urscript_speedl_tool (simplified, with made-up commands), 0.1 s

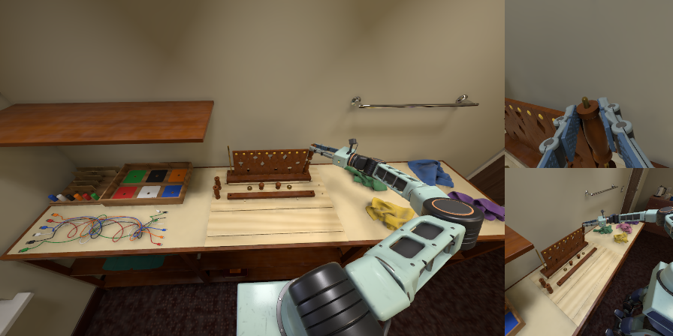R 341 559 718, -63 21 75, 76 1 65, 28. Base. Camera 815, 0 70 71, 100 0 0

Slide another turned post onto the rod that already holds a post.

speedl(in_tool([-0.084, -0.009, 0.016, 0.00, 0.00, 0.00]), a=5)
rq_move(219)
set_base([0.000, 0.000, 0.00])
